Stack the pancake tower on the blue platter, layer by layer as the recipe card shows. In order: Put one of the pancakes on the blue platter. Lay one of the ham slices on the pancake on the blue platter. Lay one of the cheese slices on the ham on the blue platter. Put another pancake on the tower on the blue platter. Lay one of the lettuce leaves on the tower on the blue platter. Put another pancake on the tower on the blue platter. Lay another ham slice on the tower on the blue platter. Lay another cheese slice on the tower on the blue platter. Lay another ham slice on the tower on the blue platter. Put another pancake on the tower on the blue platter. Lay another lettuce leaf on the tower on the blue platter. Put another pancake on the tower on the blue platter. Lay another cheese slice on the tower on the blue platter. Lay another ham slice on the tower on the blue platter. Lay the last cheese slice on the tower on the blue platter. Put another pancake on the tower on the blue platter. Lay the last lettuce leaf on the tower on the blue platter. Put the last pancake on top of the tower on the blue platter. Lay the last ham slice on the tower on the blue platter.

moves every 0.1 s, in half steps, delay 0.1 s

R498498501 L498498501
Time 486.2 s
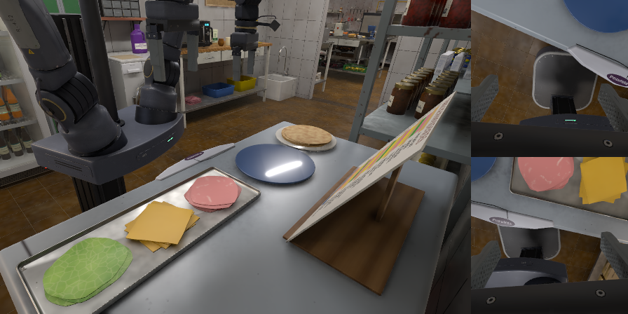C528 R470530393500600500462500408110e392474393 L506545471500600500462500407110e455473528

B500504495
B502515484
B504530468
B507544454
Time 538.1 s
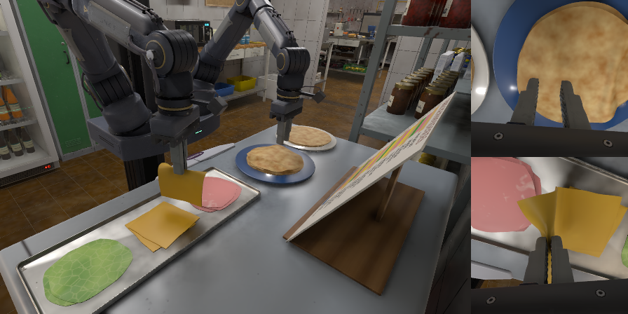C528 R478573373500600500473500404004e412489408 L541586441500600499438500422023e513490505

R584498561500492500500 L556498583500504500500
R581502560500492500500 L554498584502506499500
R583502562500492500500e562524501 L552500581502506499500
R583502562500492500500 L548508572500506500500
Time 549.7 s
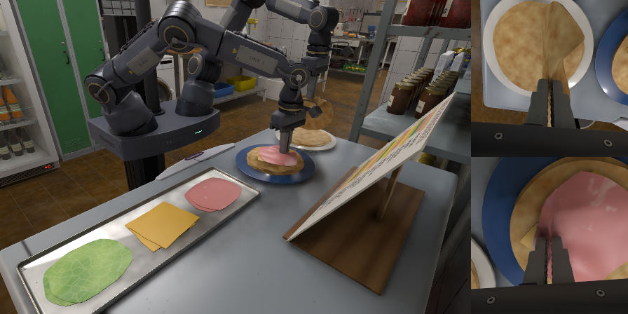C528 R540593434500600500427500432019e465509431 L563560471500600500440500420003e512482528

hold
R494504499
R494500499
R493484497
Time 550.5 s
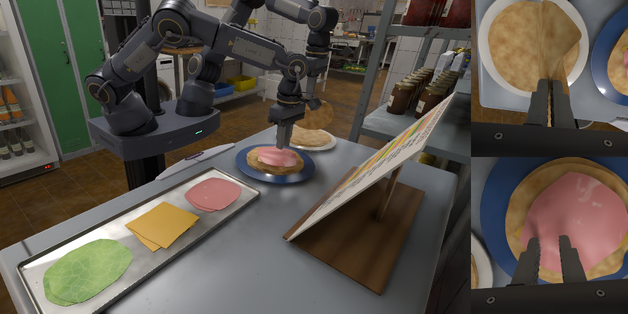C528 R535586429500600500427500431020e460504428 L560560466500600500440500420003e511482525

R430492422500508500500 L452506431
R428498419500510500500 L446514423
R428500419500510500500 L440524418
R427502417500510500500 L439536416
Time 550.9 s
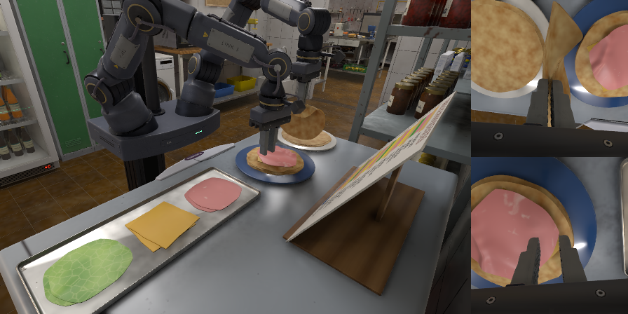C528 R522585414500600500423500436020e450499421 L550563452500600500440500420003e511483519

R426502420500510500500 L440542418
R426500420500510500500 L440546422
R429500420500510500500 L442546424
R430500422500510500500 L443546425
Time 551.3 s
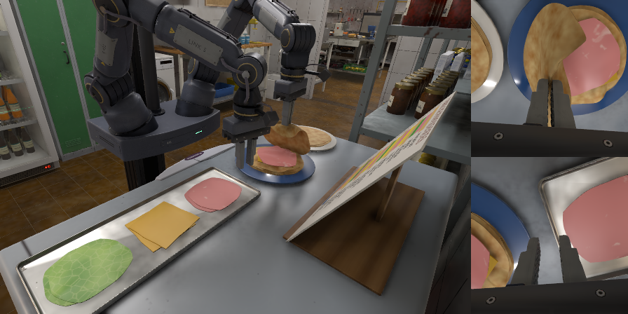C528 R504586394501600500418501443020e435494413 L536574432500600500440500420003e508489501

R430500422500510503500 L444548427
R429502420500510503500e458504471 L453548440
R428502419500510500500 L465550456e499536457
R430500422500510500500 L485548482
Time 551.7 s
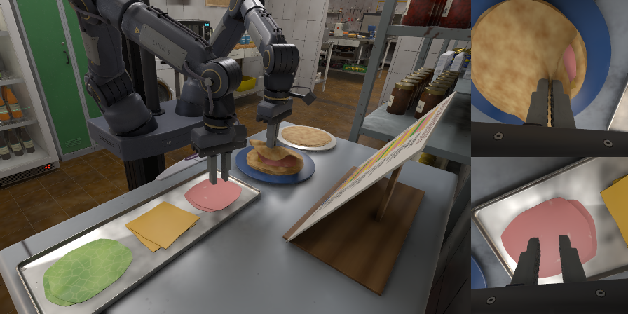C528 R491586378500600500414500448020e427494409 L526583420500600500440500420003e506495491

R430498422500510500500 L498546501
R430500422500510500500 L504536509
R429502420498510501500 L503522508
R430500422498510501500 L502510506
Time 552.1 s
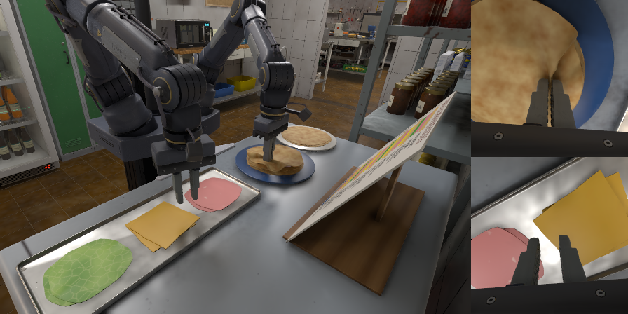C528 R475587360500600501411501455020e419495404 L525593419500600500440500420003e507499488

R430500422500510500500
R429502420500510500500
R433506425497510500500
R444516437498510501500
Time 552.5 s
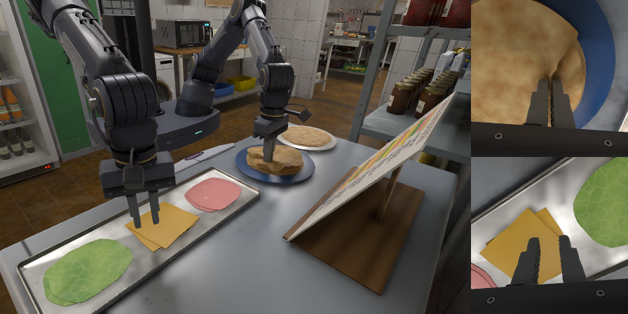C528 R460587343500600501408500462020e413499399 L525593419500600500440500420003e508499488

R453522447500510500500
R467526464500510500500
R477522477498508501500
R490512492
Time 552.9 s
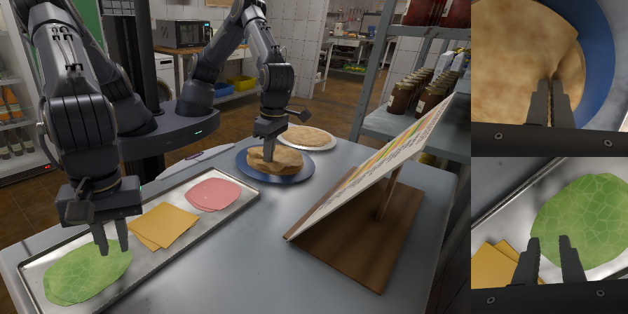C528 R450593332500600501405500469020e411505394 L525593419500600500440500420003e508499488

R497500500
R500496503499502498500
hold
R500498503500500500500
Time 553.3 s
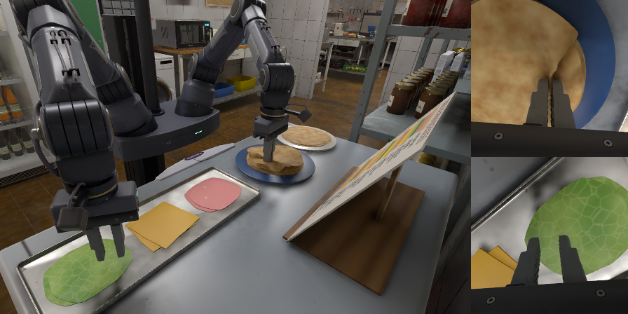C528 R450593331500600500404500470020e411506393 L525593419500600500440500420003e508499488

hold
R501502502
R501514502
R500526503
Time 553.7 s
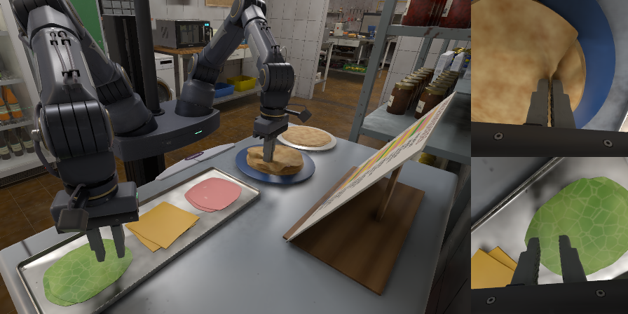C528 R450594331500600500405500470020e411506393 L525593419500600500440500420003e508499488

R498524504
R500516503
R501506504
R501504504
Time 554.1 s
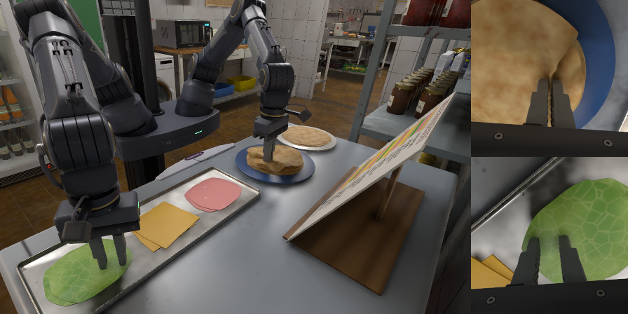C528 R450598331500600500405500470020e411508392 L525593419500600499440500420003e508499488

hold
R501504504500500500497 L501504504500500500520
R501504504500500500508
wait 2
R500504503500500500497
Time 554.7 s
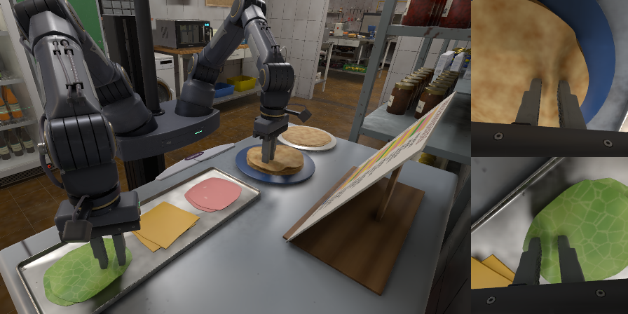C528 R450599331500600500405500470018e411508392 L525593419500600499440499420023e508499488

hold
hold
R500504503500500500508
R501504504500500500497
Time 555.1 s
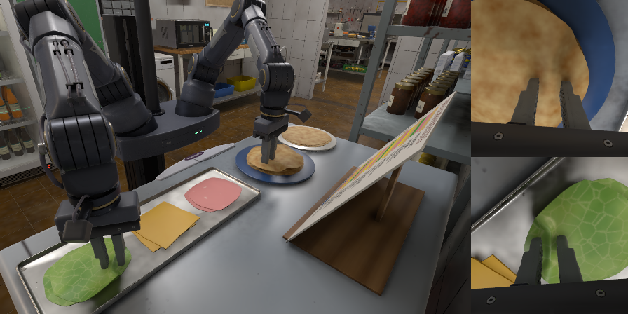C528 R450599331500600500405500470015e411508392 L525593419500600499440499420023e508499488

hold
hold
R500504503500500500497
hold
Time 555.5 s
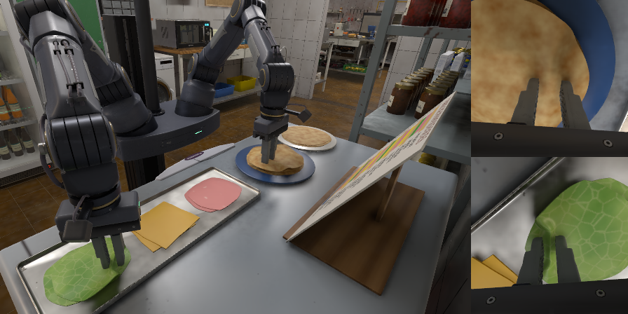C528 R450598331500600500405500470010e411508392 L525593419500600499440499420023e508499488

R500504503500500500497
hold
R500504503500500500497
hold
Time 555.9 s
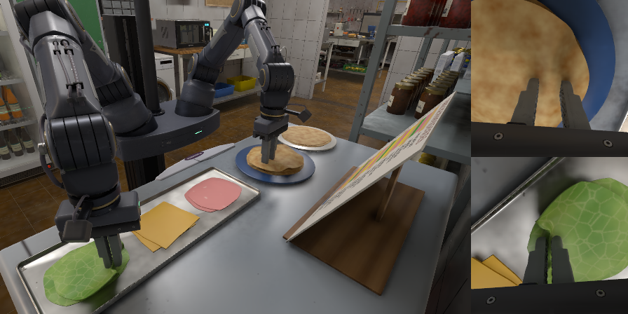C528 R450599331500600499404500470002e411508392 L525593419500600499440499420023e508499488

hold
hold
hold
R501480504500500500508 L501486504
R501454504 L504470509
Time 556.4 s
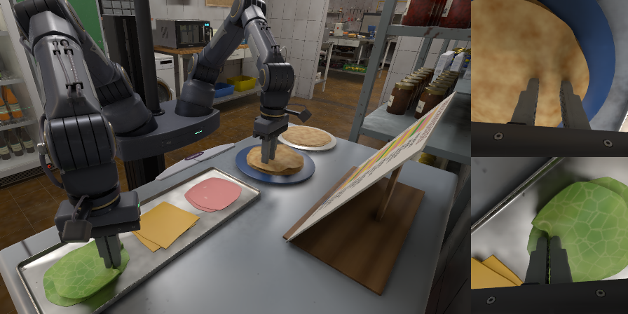C528 R450598331500600500404500470002e411507393 L526593419500600499440500420023e508499488

R500430503 L513458525500504500500
R499416506500498500500e491478511 L522456546500508500500
R503400508500496500500 L537470567500510500500
R509394513500494500500 L548488582500512500500
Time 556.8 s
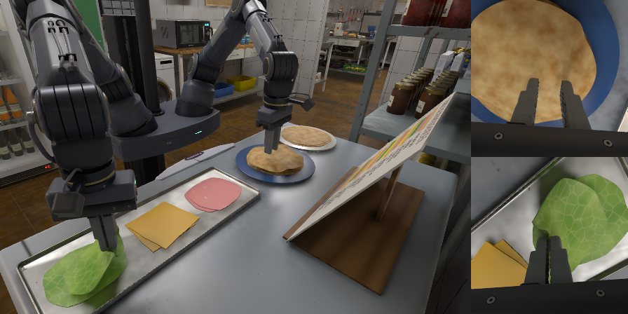C528 R450586331500600500405500470002e410503395 L528585424500600500438500422023e508495493

R528408536500490500500 L552498588500512500500
R546432558501486502500 L552500588500512500500
R559458573501484502500 L553500590500512500500
R566484583500484500500 L551500586500512500500
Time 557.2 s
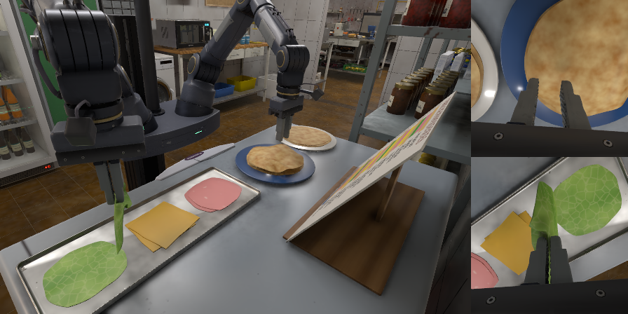C528 R456566338500600500407500463002e410496401 L539584441500600499431500428023e513489507

R569498588500482500500 L549502588502512499500
R568500587500484500500 L548506586502512499500
R567502585500484500500 L543514572500512500500
R568500587502484499500 L534524559500512500500
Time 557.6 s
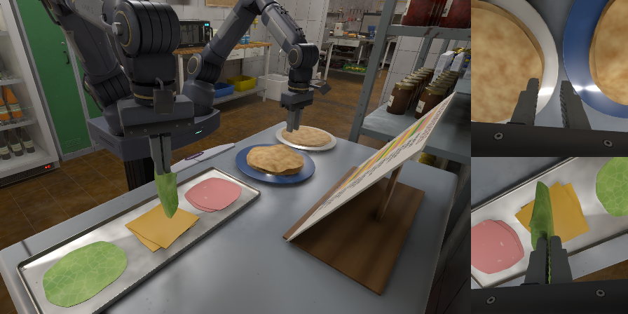C528 R471565356500600500412500452002e413490408 L551585460500600500425500434023e516487519

R571500587502484499500 L523526543500512500500
R567502585500484500500 L514522527500510500500
R569502588500484500500e534502510 L508512514500506500500
R568500587500484500500
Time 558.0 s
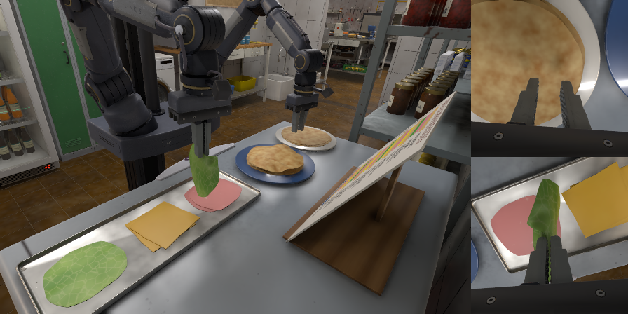C528 R488565377500600500420500440002e421488412 L557591470500600499419500442023e519488524

R566500583502484499500
R566500583500484497500
R570502585499484498500
R571506587500484500500
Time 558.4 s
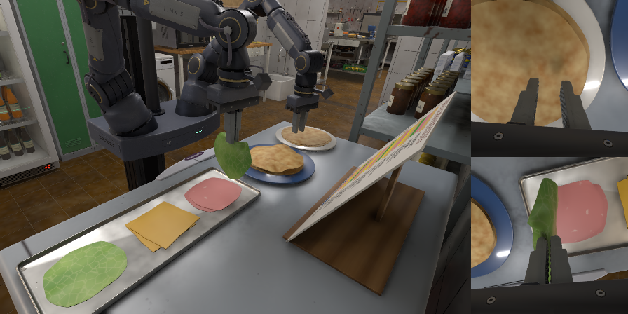C528 R503566395500600500428500431002e431489416 L557591470500600499419500442023e519488524

R566514583500490500500 L500500503
R566522580
R565534579
R566544576
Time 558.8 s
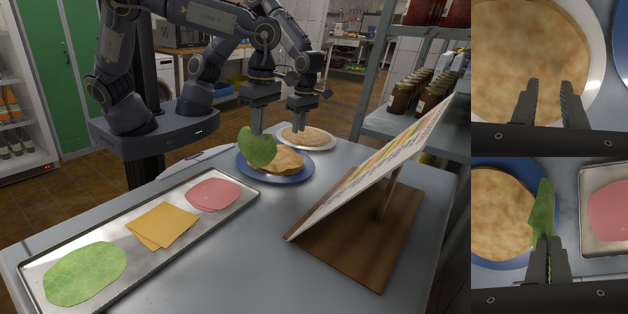C528 R519570413500600500432500426002e445494422 L557591470500600499419500442023e519488524

R562548571
R561550570e563546524
R554550562
R542548549
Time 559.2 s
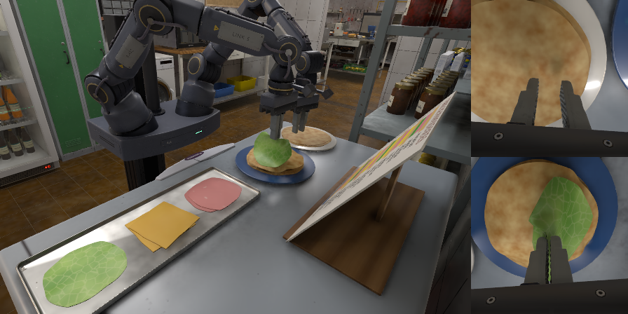C528 R531579427500600500432500427002e455500426 L557591470500600499419500442023e519488524

R522544528
R505544511
R497536500
R495524496
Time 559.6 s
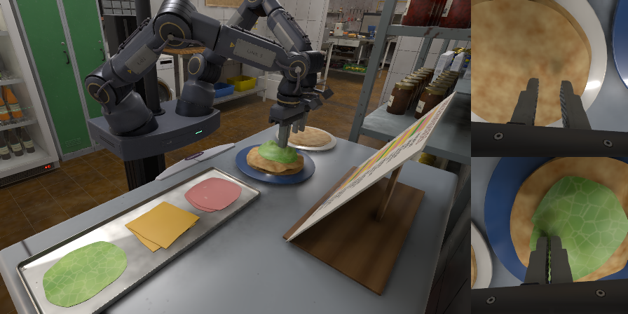C528 R538590434500600500432500427002e463507430 L557591470500600499419500442023e519488524

L497498500
R496504498
hold
hold
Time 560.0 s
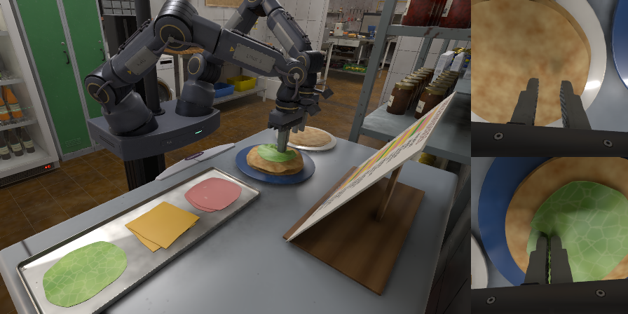C528 R538592434500600500432500427002e463508429 L557591470500600499419500442023e519488524

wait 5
R496504498500500500518
hold
hold
hold
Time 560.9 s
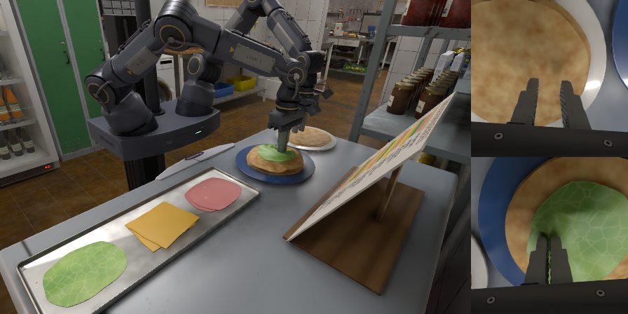C528 R538592434501600500432500427002e463508429 L557591470500600499419500442023e519488524

hold
hold
R494496499
R494480499
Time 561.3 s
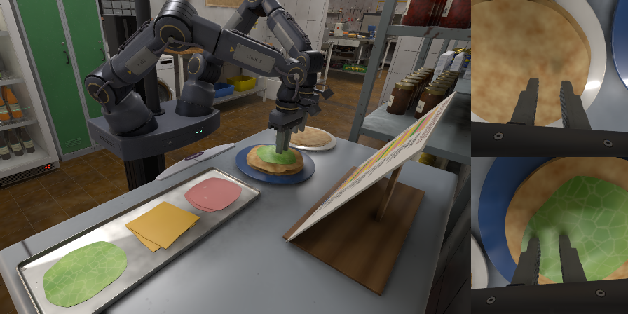C528 R538592434501600500432500427020e463508429 L557591470500600499419500442023e519488524

R489466491
R473456475500498500500
R453462455500496500506
R437482439500496500500
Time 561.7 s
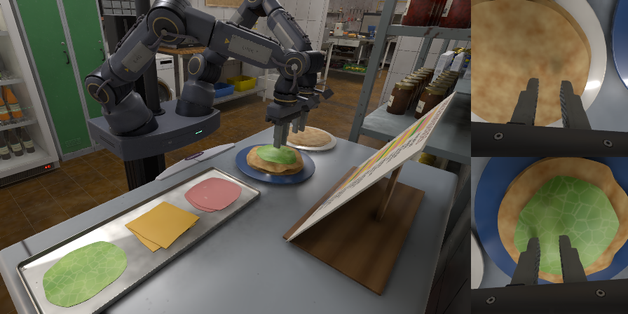C528 R534585430500600500433500426020e460504428 L557591470500600499419500442023e519488524

R427496427500494500500
R424500424500494500500
R424502424500494500500
R424502424501494502500
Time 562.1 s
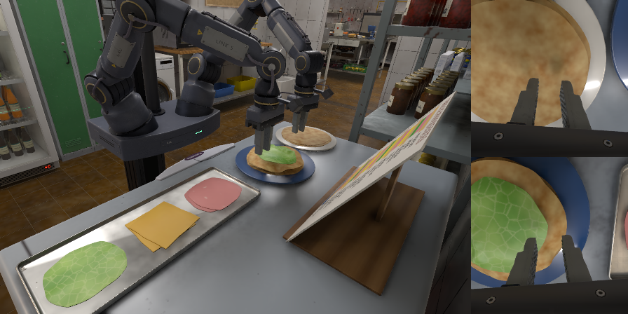C528 R519584414501600500436500423026e447497420 L557591470500600499419500442023e519488524

R425502425501494502500e442492460
R425502425500494500500
R423502422500494500500
R425502425500494500500
